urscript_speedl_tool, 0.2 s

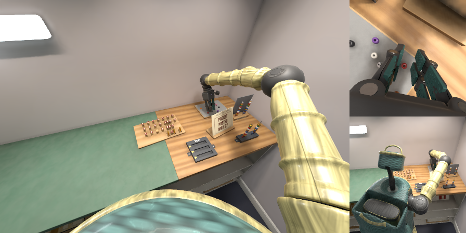R 291 595 734, 28 91 -31, -75 0 -66, 25. Base. Camera 670, 0 68 73, 100 0 0

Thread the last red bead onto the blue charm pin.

speedl(in_tool([-0.005, 0.000, 0.005, 0.00, 0.00, 0.02]), a=5)
rq_move(198)
set_base([0.000, 0.000, 0.00])
